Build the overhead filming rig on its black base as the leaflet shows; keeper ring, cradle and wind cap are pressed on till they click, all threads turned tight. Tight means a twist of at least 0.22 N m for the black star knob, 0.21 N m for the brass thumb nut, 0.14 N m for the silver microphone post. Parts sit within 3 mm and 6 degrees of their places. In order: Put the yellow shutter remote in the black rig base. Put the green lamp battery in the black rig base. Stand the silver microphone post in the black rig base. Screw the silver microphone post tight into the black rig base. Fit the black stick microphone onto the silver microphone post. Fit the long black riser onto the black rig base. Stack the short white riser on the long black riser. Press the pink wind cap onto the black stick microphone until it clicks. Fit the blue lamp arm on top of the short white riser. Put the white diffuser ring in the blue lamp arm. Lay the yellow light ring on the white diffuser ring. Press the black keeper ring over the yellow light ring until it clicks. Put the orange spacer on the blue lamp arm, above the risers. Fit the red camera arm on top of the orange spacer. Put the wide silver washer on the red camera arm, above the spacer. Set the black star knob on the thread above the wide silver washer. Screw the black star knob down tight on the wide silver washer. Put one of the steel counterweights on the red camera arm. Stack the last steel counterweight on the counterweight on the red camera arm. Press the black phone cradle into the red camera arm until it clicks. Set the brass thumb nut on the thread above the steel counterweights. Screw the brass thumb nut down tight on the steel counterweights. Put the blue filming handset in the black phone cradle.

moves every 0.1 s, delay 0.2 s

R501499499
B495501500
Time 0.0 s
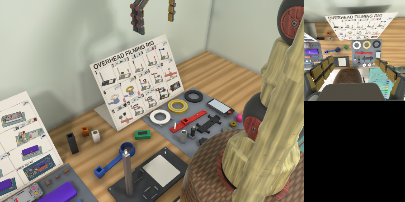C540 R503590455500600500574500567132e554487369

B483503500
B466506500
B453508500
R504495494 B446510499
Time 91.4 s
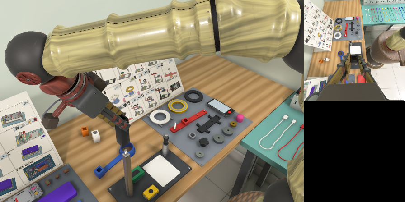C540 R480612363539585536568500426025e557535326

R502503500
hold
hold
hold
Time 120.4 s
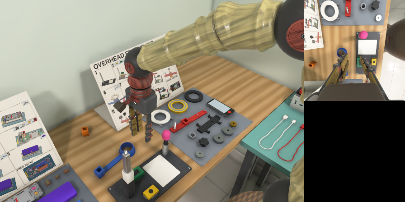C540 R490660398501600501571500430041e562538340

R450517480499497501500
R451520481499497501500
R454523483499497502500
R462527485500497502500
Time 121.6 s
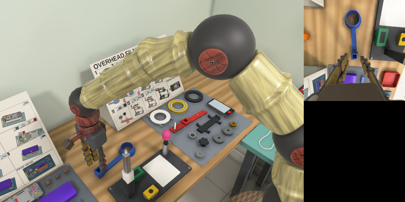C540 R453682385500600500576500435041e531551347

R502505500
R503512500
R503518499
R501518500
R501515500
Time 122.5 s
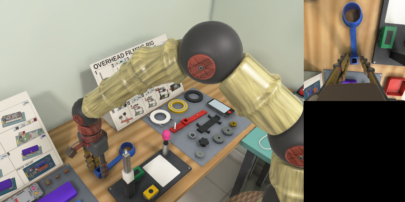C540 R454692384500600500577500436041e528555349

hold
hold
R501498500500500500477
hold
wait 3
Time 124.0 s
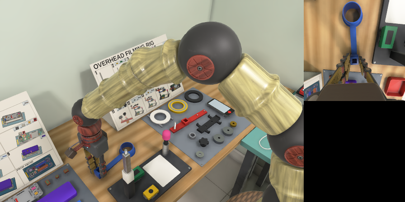C540 R454692384500600500576500435027e527555349

R503478499
R505462497
R509452494500501500500
R513444491500503500500
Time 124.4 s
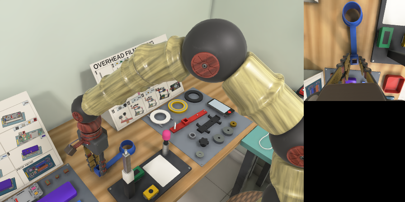C540 R454687384500600500576500435027e529554348

R517443489
R518443487500504500500
R520444486499504499500
R522445485499504499500
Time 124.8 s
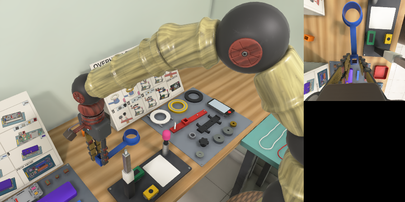C540 R458669381499600500575501433027e541545342

R523445484499503499500
R525447482500504499500
R527448481500504499500
R529453479500503499500
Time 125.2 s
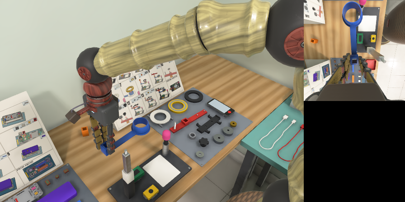C540 R467645375499600500571501429027e556537335

R530458479499502499500
R527473482
R521488486
R512504492
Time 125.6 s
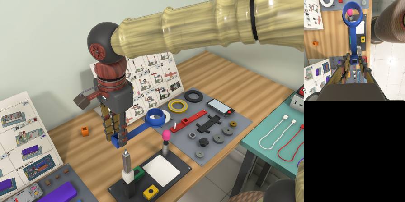C540 R477629367499600500568501426027e571533327

R504510497
R502509500
R502503500
hold
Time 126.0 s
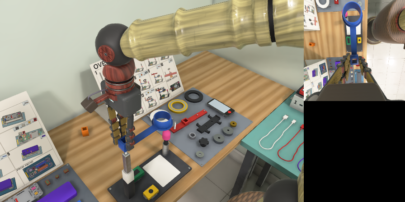C540 R482630364500600499568499426027e576533325

hold
hold
hold
hold
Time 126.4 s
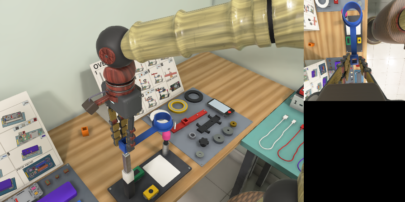C540 R483630364500600499568500426027e576533325

hold
R501504500
R500510500
R500514500
R501514500501501500500
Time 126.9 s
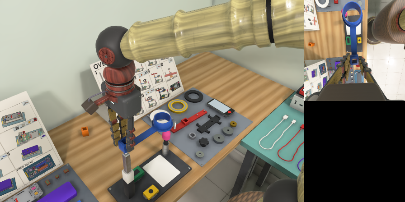C540 R482630364500600500568500426027e576533325

R502515500
R502517500
R501525501
R501530501
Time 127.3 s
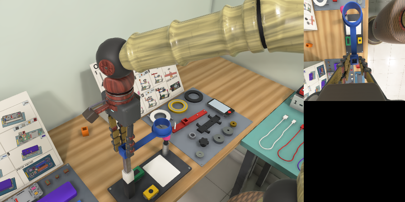C540 R482637364500600500567500426027e574533326

R501532501
R501530501
R501523501
R501514501
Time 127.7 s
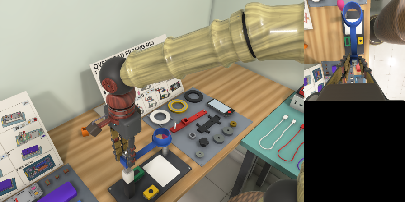C540 R482649364500600500567500426027e570535328

R501506501
hold
hold
R501498500
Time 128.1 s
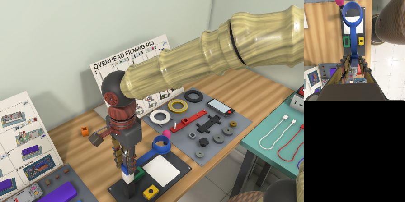C540 R482656364500600500567500426027e567536329

hold
hold
hold
hold
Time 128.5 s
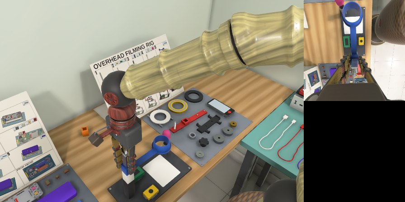C540 R482656364500600500567500426027e567536329

hold
hold
hold
R501498500500500500512
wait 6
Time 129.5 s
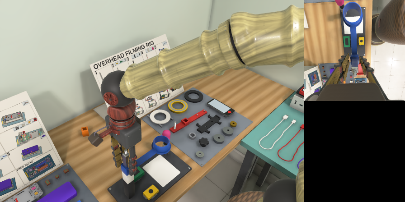C540 R482656364500600500567500426040e567536329

hold
R504494508500500501540
R507489518500499501540
R511483531500495500540
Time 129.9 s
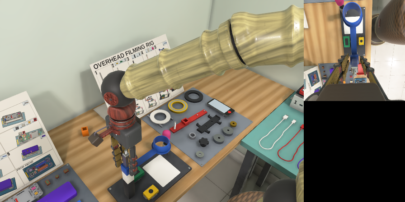C540 R482656364500600500567500426039e567536329

R513480541500490500540
R514478552501484500540
R516483554500480500540
R517488554501477500540
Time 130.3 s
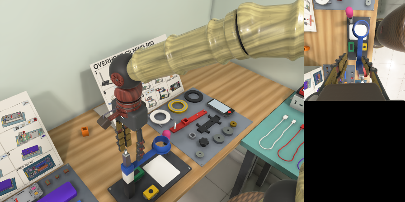C540 R486649377500600500573500432054e569535330

R517492554501476500534
R517497554502475499500
R517502554502474499500
R517507554502474499500
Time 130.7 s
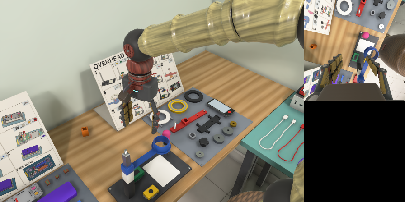C540 R492646398499600499591500458088e567535335

R518510554501475500500
R517515553501475500500
R516519551501475500500
R516524549502475500500
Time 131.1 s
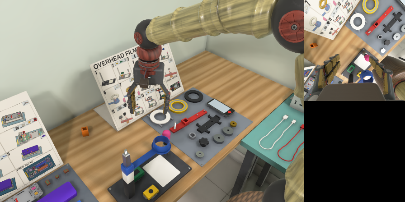C540 R498648417500600499599500488100e562538345

R515527548502475500500
R514531545502475500500
R513535542502475499500
R512539539502479500500
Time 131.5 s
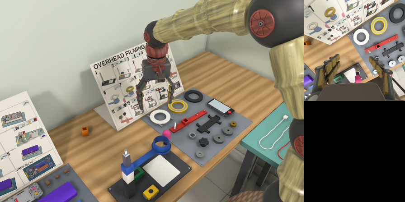C540 R504657437499600499597501522100e558543359

R511541535501484500500
R509541527501491500500
R506539519502495500500
R503531509502498500500
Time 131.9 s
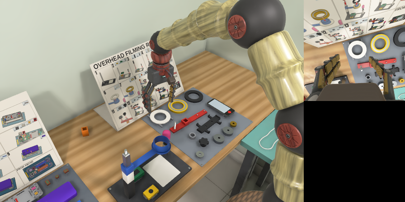C540 R509675454500600499586501551100e554551373

R501521503
R500509499
hold
R500499499
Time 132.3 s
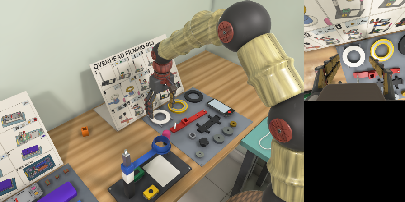C540 R510687458500600500585500553100e551557381

hold
hold
hold
hold
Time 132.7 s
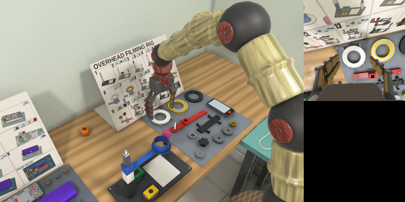C540 R510687458500600500585500553100e551558381

hold
R500498499
hold
R500498498
hold
R500498499
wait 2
R501506498
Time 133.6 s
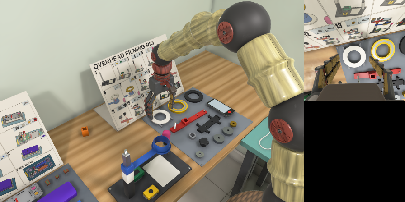C540 R510687458500600500585500553100e551558381

R501513498
R501517498
R500513499
hold
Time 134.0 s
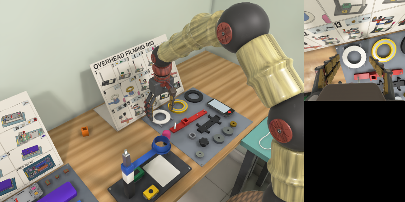C540 R510690458500600500585500553100e551559382

R501501499
R501498499
hold
hold
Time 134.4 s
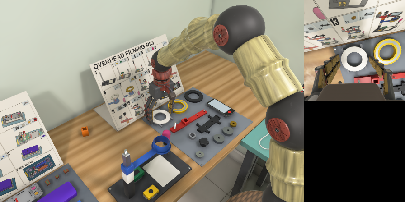C540 R510694458500600500585500553100e550560383

R500498499500500500482
hold
hold
hold
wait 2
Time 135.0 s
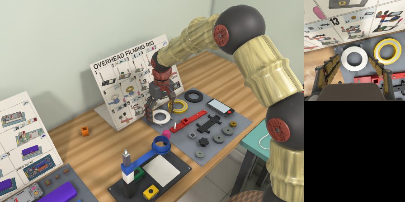C540 R510694457500600500585500553098e550560383

hold
hold
R501499500500500500490
hold
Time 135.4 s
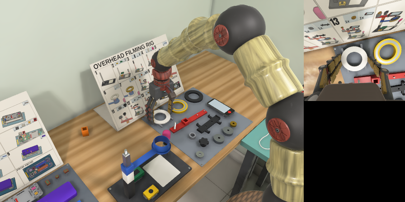C540 R510694457500600500585500553090e550560383

hold
hold
hold
hold
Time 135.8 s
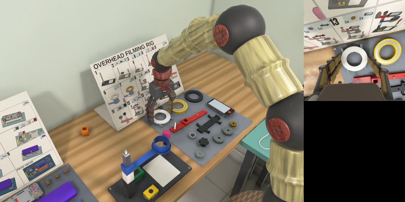C540 R510694458500600500585500553089e550560383

R500489498
R500478497500501500500
R500463490500505500500
R501457480500511500500
R500453468500520500500
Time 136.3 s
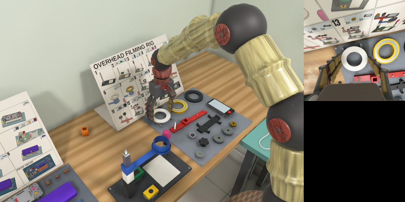C540 R510692457500600500585500553089e551558381

R499456460499527500500
R499459455499531500500
R499463452498533500500
R499465450498534500500
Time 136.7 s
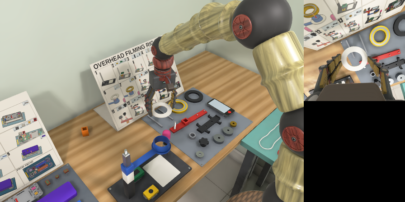C540 R510673446499600501595500531089e556548368

R499467448498534500500
R499468447499534500500
R499470446499534500500
R500472446498534500500
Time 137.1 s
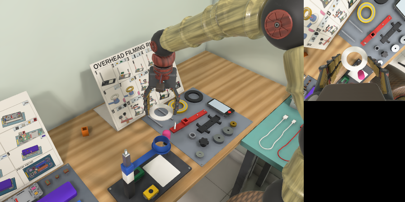C540 R509659427500600501599500485089e563540350

R500475445498533500500
R500479445498528500500
R499485447498521500500
R500496458498512500500
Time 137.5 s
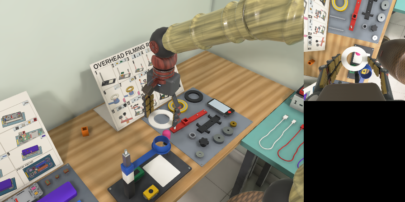C540 R509648406500600501581501442089e572535334

R500507471499506500500
R500515485
R500516494
R501510499
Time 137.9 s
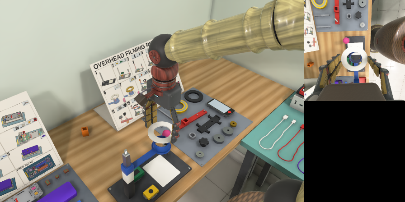C540 R508646389501600501568500427089e580534325

hold
R502498500500500501500
hold
hold
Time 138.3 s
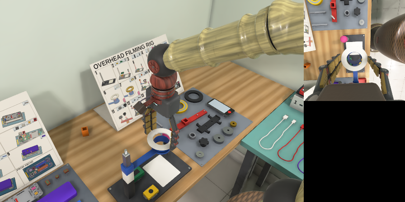C540 R508651387501600500567500426089e579534326

hold
hold
hold
hold
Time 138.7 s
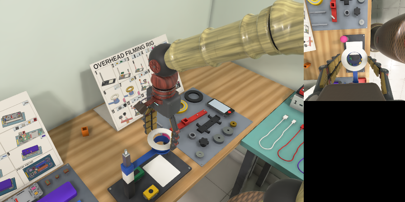C540 R508651387500600500567500426089e579534325

hold
R502499500
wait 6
R501503500
R500509499
R500513499
R501513500
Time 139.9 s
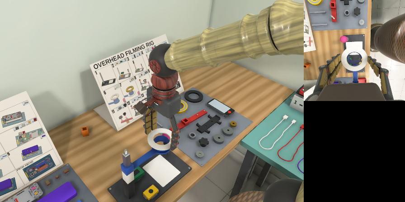C540 R508652387500600500567500426089e579534326

R502511500
R502510499
R501506500
hold
